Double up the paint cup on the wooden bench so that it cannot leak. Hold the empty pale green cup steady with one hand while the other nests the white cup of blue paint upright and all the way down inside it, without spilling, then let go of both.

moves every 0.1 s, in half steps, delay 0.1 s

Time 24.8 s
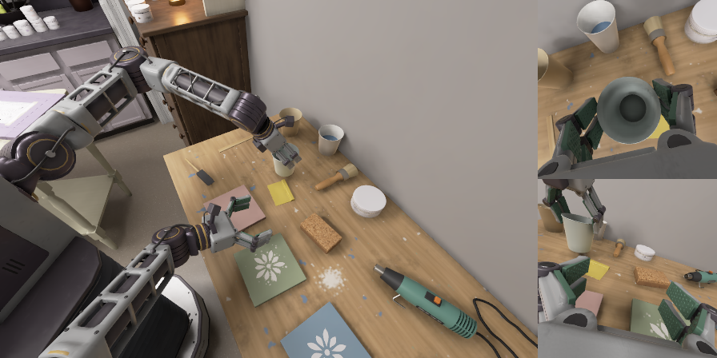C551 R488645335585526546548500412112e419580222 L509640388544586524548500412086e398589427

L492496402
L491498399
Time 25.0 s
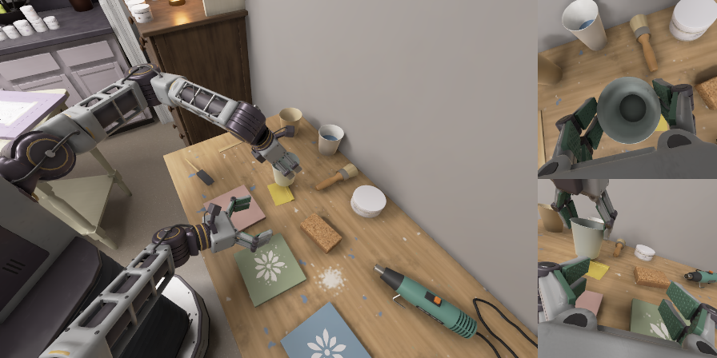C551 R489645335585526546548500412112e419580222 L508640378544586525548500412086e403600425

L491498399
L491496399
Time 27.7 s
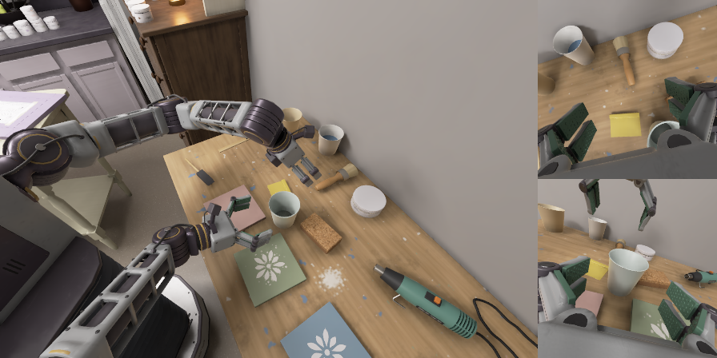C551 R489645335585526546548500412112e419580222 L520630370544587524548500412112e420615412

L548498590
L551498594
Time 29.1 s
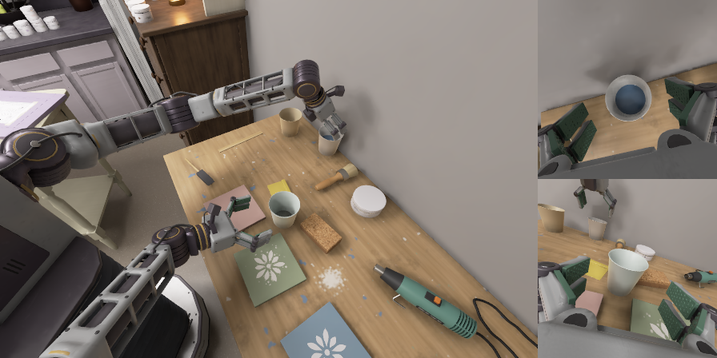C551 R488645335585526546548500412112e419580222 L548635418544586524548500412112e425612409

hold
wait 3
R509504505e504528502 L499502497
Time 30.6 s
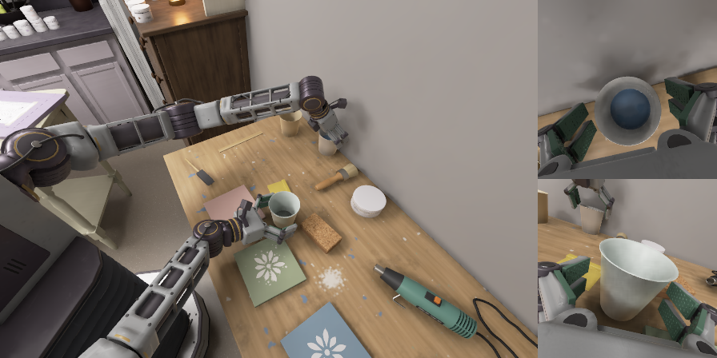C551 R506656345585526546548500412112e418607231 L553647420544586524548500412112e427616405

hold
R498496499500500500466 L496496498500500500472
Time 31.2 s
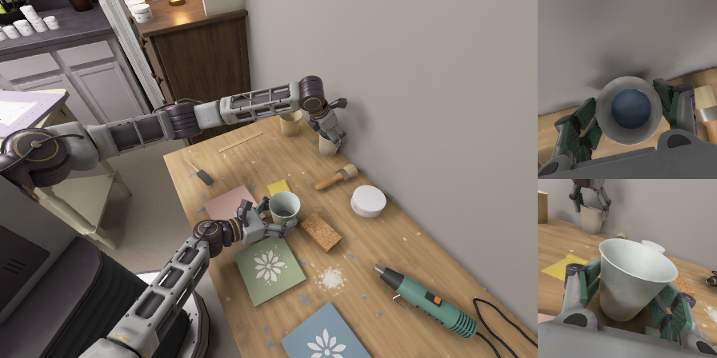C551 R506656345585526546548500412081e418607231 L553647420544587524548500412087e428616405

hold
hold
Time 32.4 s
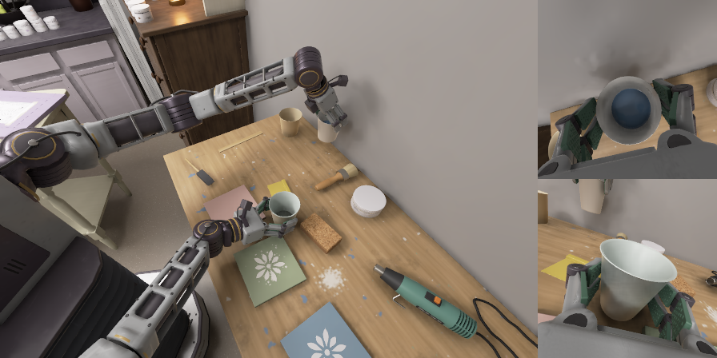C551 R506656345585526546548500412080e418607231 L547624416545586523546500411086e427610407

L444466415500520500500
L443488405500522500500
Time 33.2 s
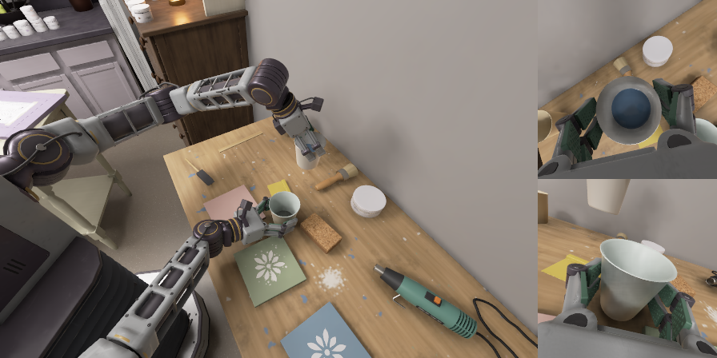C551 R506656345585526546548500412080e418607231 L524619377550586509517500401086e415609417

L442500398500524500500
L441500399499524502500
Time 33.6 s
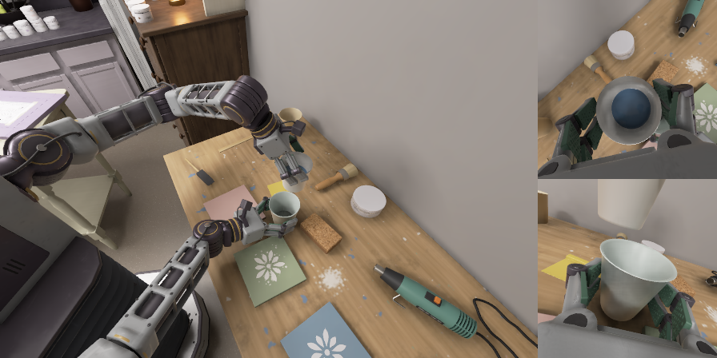C551 R506656345585526546548500412080e418607231 L512620356550587500499501400086e414608418

L465498440500516500500
L477498462497510501500
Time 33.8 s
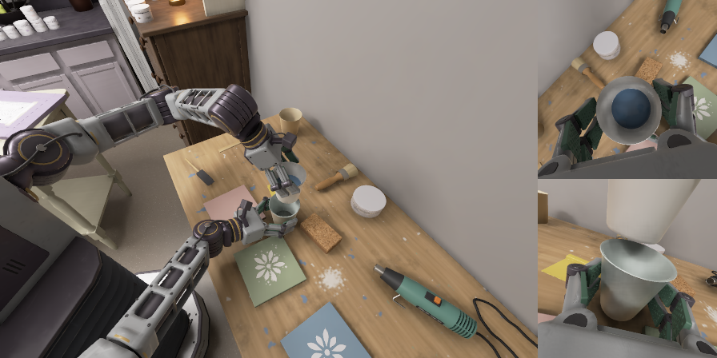C551 R506656345585526546548500412080e418607231 L507620347550586497491501400086e416610416

L488498480
hold
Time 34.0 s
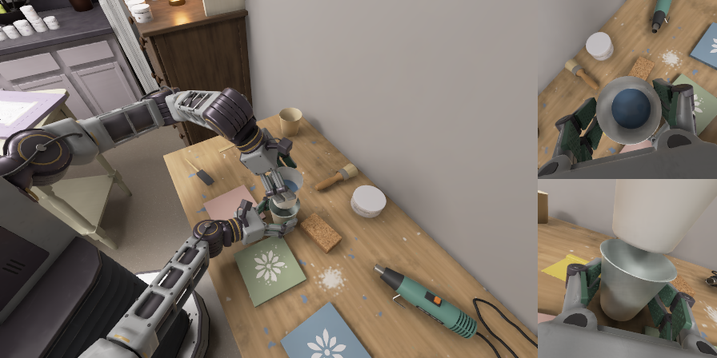C551 R506656345585526546548500412080e418607231 L506621345550586495490500401086e416610416

hold
hold
L498504499
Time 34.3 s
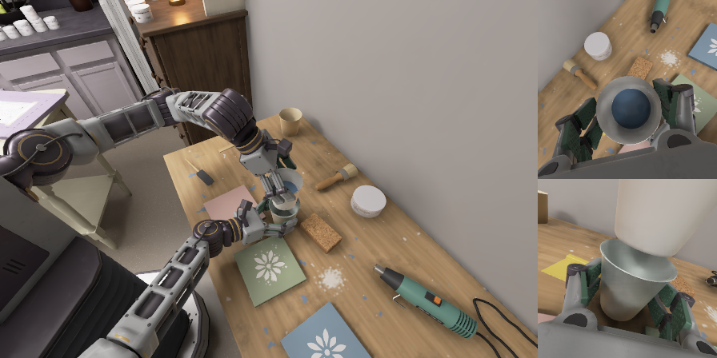C551 R506656345585526546548500412080e418607231 L506621345550587495490500401086e416611416

L500516500
L502534501
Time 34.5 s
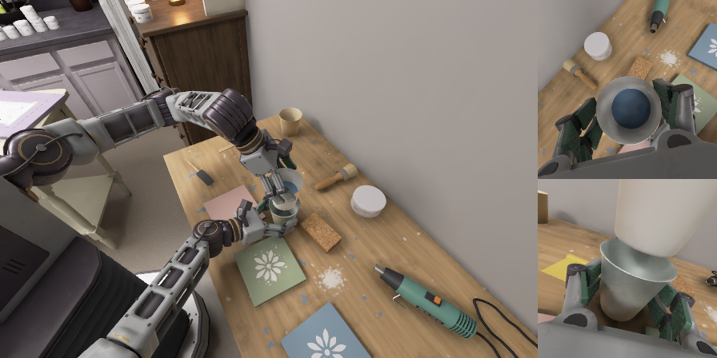C551 R506656345585526546548500412080e418607231 L507621345550587494490500401086e416611416

L501548498
L498554499
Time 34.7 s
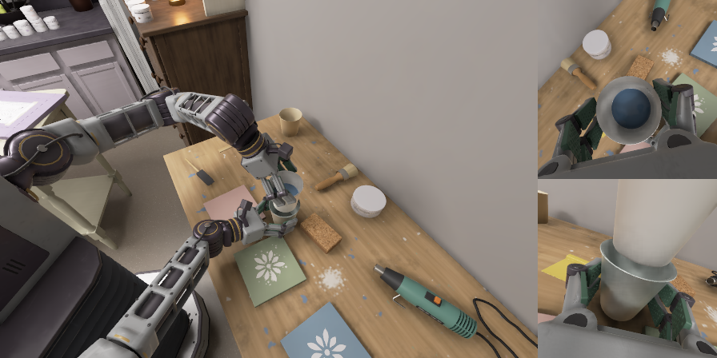C551 R506656345585526546548500412080e418607231 L507625345550587494490500401086e415611417

L496554498
L496544498
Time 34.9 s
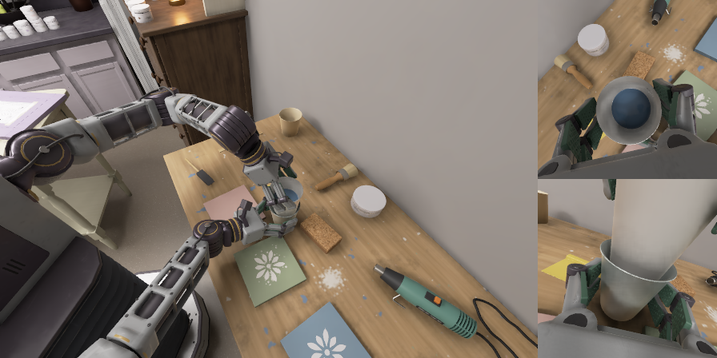C551 R506656345585526546548500412080e418607231 L507632345550587494490500401086e413611418

L496532498
L497520501
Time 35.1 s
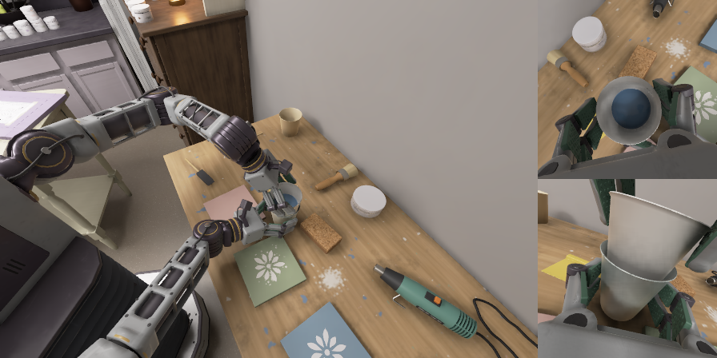C551 R506656345585526546548500412080e418607231 L507637345550587494490500401086e411611419

L498512499
L498508499
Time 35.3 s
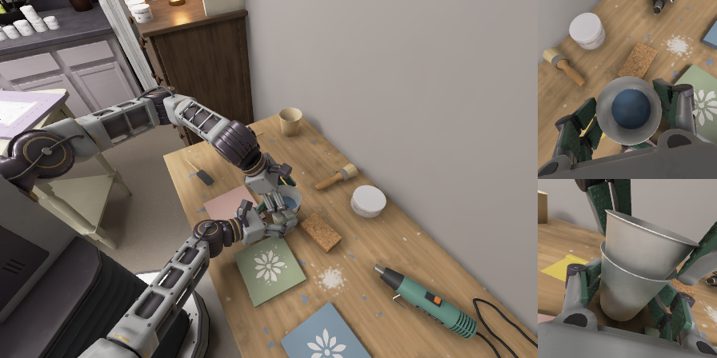C551 R506656345585526546548500412080e418607231 L507640345550586494490499401087e411611419

hold
hold
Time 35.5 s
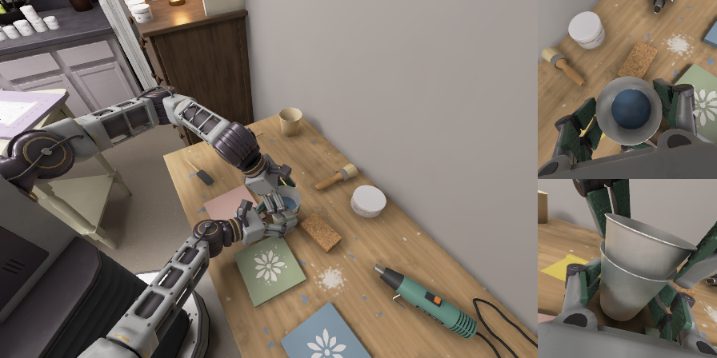C551 R506656345585526546548500412080e418607231 L507640345550586494490499401087e410611419

hold
R496496498501498498531 L498502499502500501525
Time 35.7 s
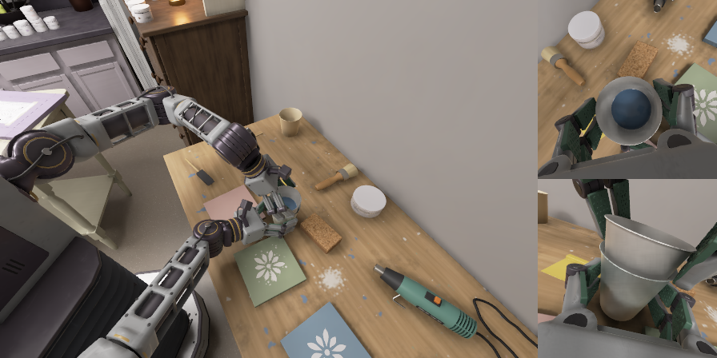C551 R506656345585526546548500412081e418607231 L507641345550586494490499401087e410611419

hold
R496496498500500500500 L498500499
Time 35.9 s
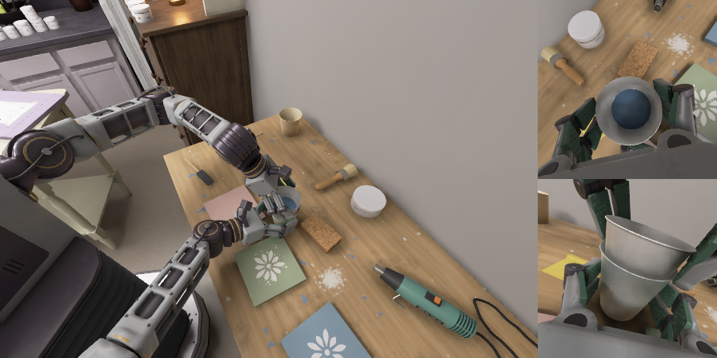C551 R506656345585526547548500412088e418607231 L507641345550587495490500401090e410611419

hold
hold
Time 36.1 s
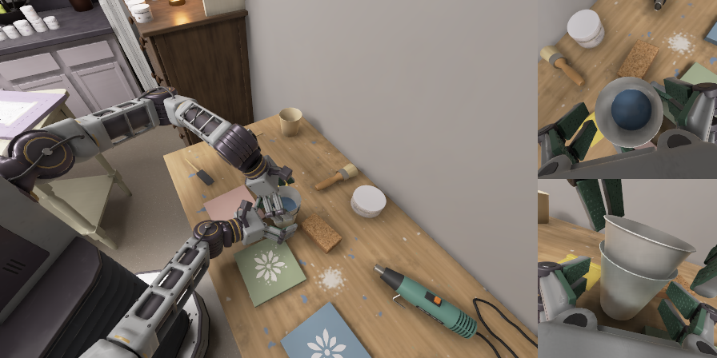C551 R506656345585526547548500412112e418607231 L507641345550587495490500401112e411612419

hold
R491492495 L496490500
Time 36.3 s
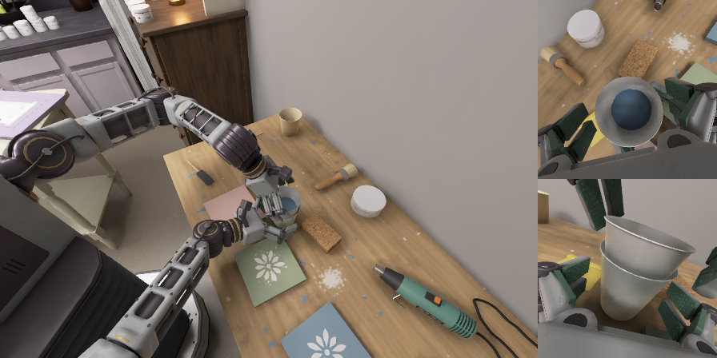C551 R506656345585526546548500412112e418607231 L507641345550587495490500401112e411611419

R482486490 L493478501
R468474480 L488456500
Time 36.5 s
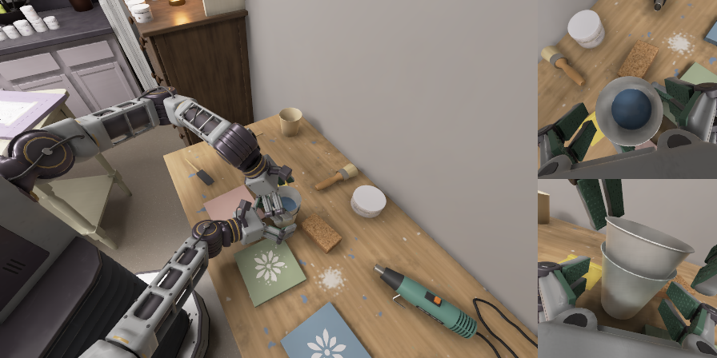C551 R505656344585526547548500412112e418607230 L507640345550587495490500401112e411611419

R448462469 L482434499
R437454465 L478420499
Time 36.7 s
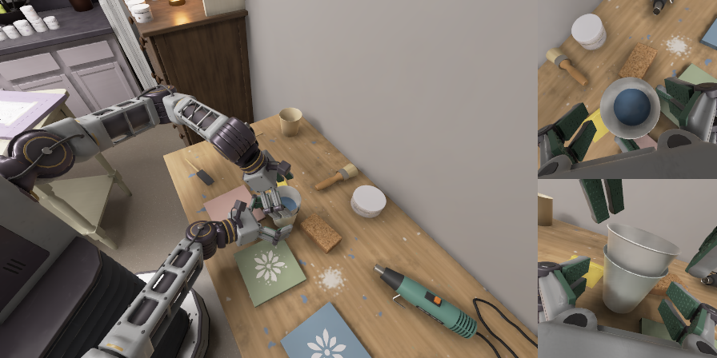C551 R501653342585526547548500412112e419605227 L506635345550587495490500401112e411610419

R433452463 L477418501
R444458469 L481430501
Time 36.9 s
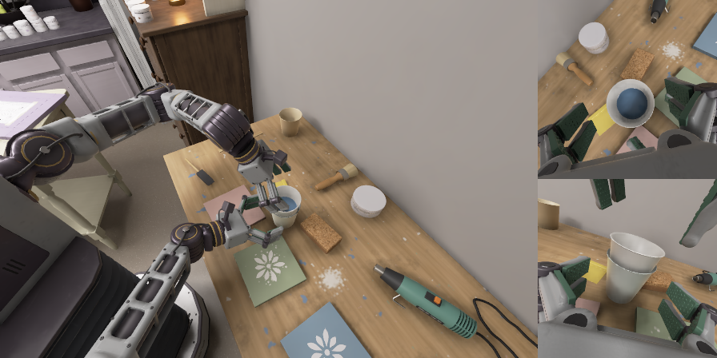C551 R494648338585526547548500412112e420601220 L504627345550587495490500401112e411609419

R460470478 L487448499
R477484487 L491470500
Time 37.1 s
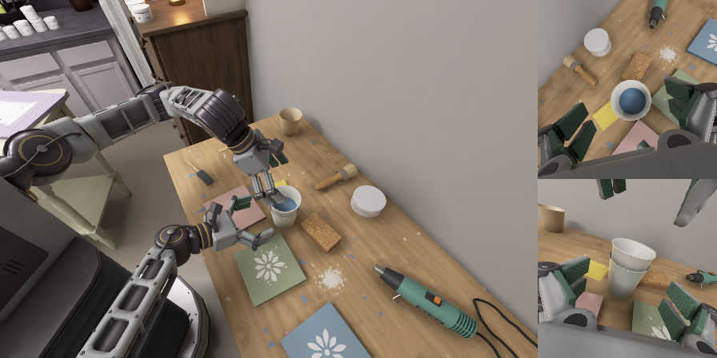C551 R489644335585526547548500412112e420598215 L502620345550587495490500401112e412608419

R489492494
hold
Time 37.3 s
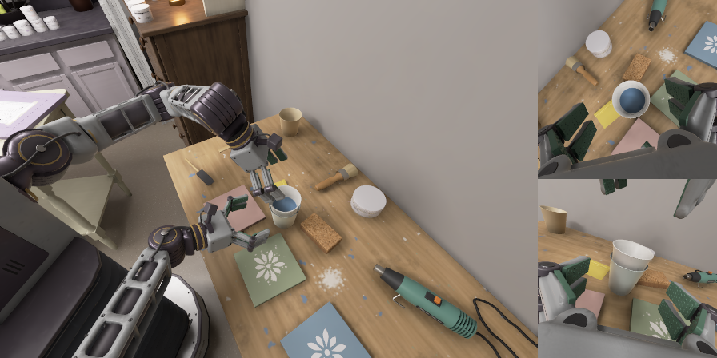C551 R487643334585526547548500412112e420597213 L501618346550587495490500401112e413607418

hold
hold
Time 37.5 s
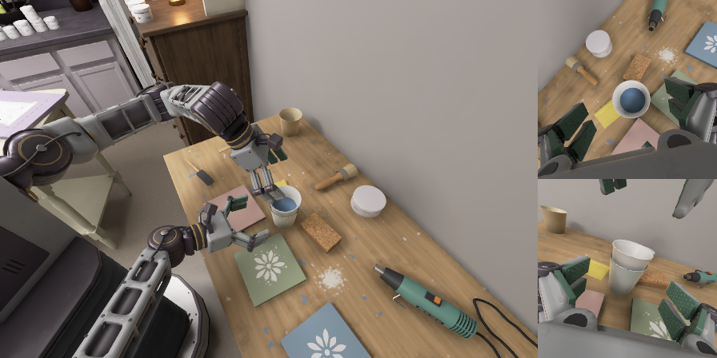C551 R487643334585526547548500412112e420597213 L502618346550587495490500401112e413607418

hold
hold
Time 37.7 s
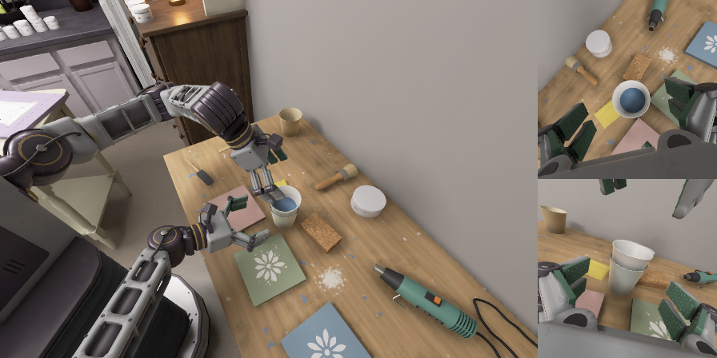C551 R487643334585526547548500412112e420597213 L501618346550587495490500401112e413607418

hold
hold
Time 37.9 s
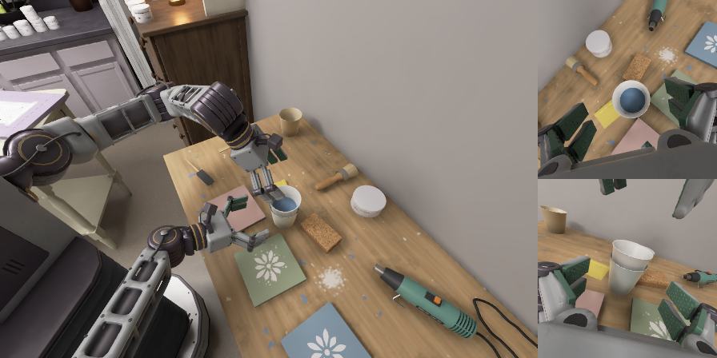C551 R487643334585526547548500412112e420597213 L501618346550587495490500401112e413607418

hold
hold
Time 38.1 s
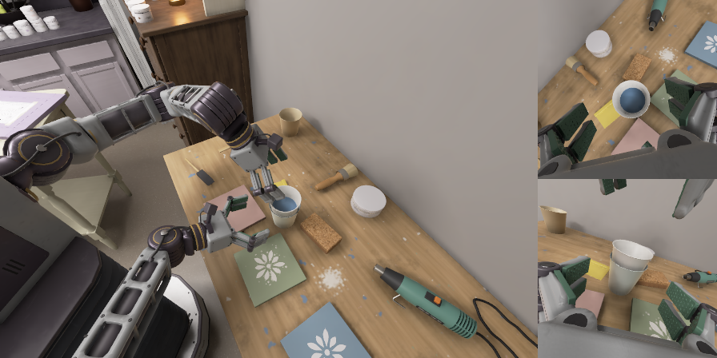C551 R487643334585526547548500412112e420597213 L501618346550587495490500401112e413607418

done
